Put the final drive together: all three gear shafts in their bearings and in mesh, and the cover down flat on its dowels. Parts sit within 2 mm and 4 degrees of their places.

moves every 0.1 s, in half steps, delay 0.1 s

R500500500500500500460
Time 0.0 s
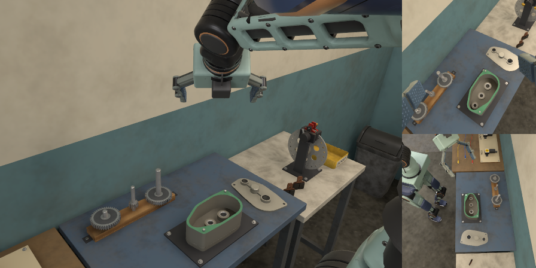C528 R514567418505568574600495498138e567507300

R495508506500502503460
R487520515500504506460e491494522
R480532522498514517460e486492533
R477540528498528536460e475492534
R477536525497538548460e475494528
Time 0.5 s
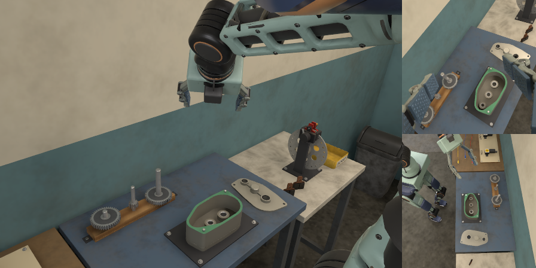C528 R510573422503569572599509486089e563506306

R483530519497544554460e480496525
R485526516497546554470e486496522
R485524516494546554500e484496521
R485522516494546554500e485498519
R487524515493546553500e485498519
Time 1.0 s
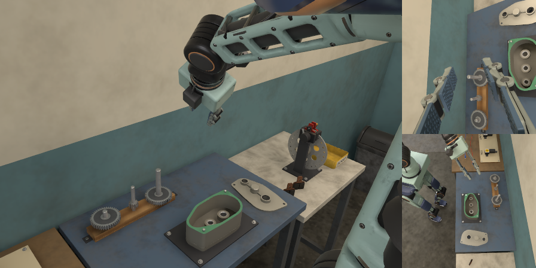C528 R506580428499572569567552447044e558504312

R487522515493548553500e485498519
R487522515491548551500e486498522
R484524515491548551500e486500522
R485524516491550551500e483500519
R487522515490550550500
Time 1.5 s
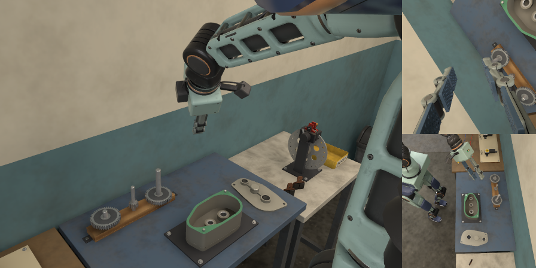C528 R502587432494575565506566425044e554504318

R487522515490550550500
R487522515490550550500
R487524515488550549500
R487524515487550547500
R485524516487550547500
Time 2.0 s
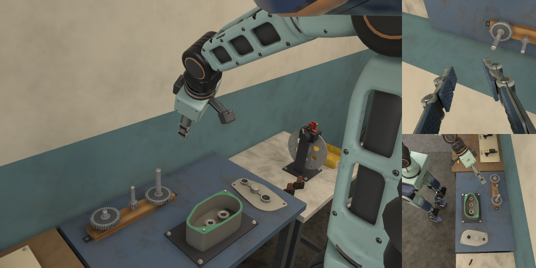C528 R498594436488578561438542434044e547504322

R485522516485552546500
R487522515485552546500
R485522514485552546500
R487522515484552545500
R488522516483552543500
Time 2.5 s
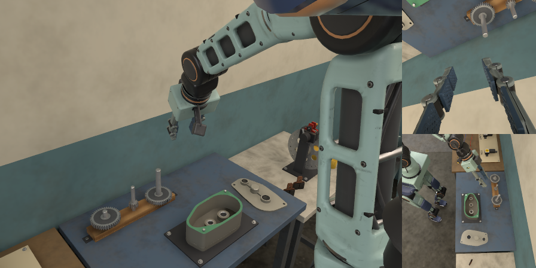C528 R494600441484581556404500473044e539506328

R487524515483554543500
R484524515483554543500
R485522516482554541500
R487522515481554542500
R487522515481554542500
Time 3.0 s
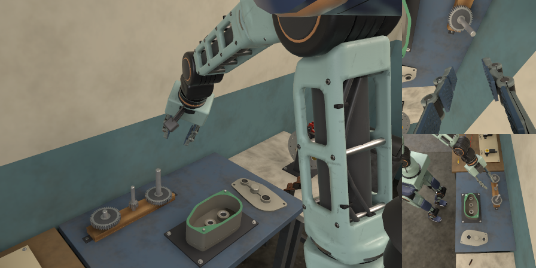C528 R490606445480583552409464522044e532508334

R487524515480554541500
R485524516478554539500
R484522515478556539500
R487522515478556537500
R487522515478556537500
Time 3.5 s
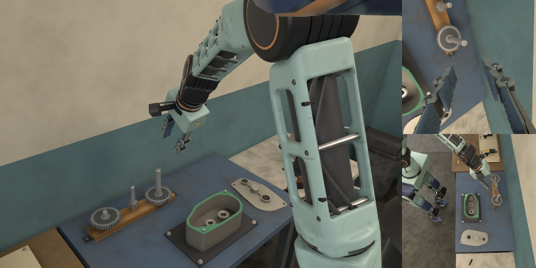C528 R486612449475585547451447570044e526511341

R485524516478556537500e470516521
R485522516476556535500
R485522514475556537500
R487522515475556534500
R488522516475556534500
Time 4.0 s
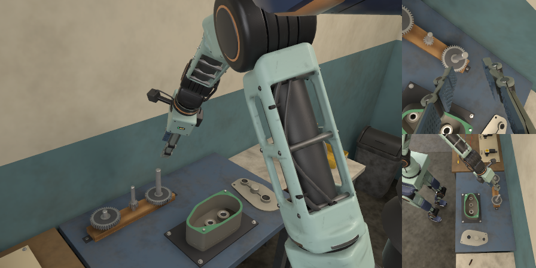C528 R483618453471586542513460591044e518516347

R484524518473556533500
R484526518473558533500
R481530521472556531500
R476536527475552528500
R476538530481538521500
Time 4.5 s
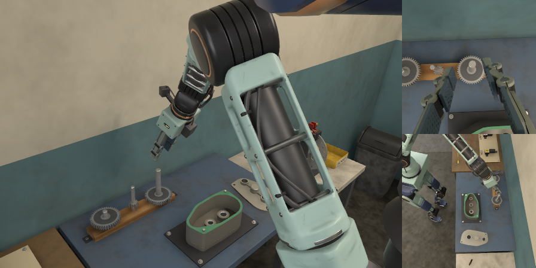C528 R478626459466587537566494575044e511524356

R479536524491520510500
R487522515
hold
R499500501
hold
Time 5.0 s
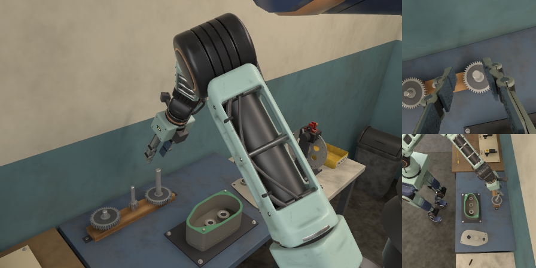C528 R474631463466587536573500569044e508528360

R500500500500500500500
R501510501
R502526504500500500485
R503546508
R502560510
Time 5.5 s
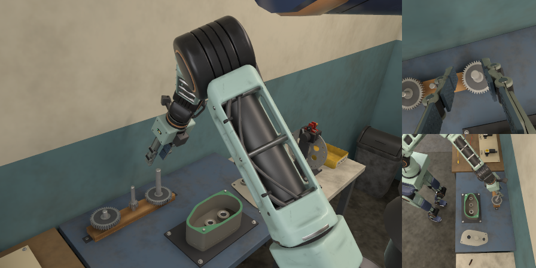C528 R475637464466587536573500569031e507531363

R503562508
R502558504
R500546500
R500534497
R501520499
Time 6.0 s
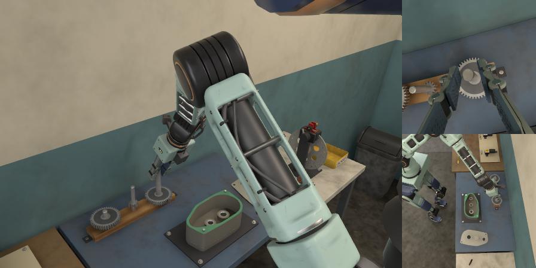C528 R475652464466587536573500569029e507536369

hold
hold
R500500500500500500470
hold
hold
hold
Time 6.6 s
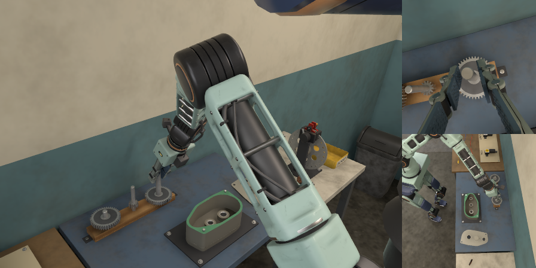C528 R475652464466587536573500569018e507537370

hold
hold
hold
hold
R500482500
